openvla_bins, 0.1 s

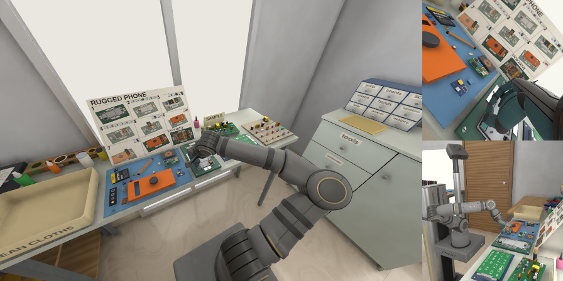R -74 101 619, 0 77 63, -54 -53 65, 0, tips 15 30 91, 16 46 92, 6 36 58. Base. Camera 1351, 0 -78 -63

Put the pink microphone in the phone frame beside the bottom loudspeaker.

130 129 130 128 135 134 0 128 128 128 128 128 128 128 128 128 128 128 128
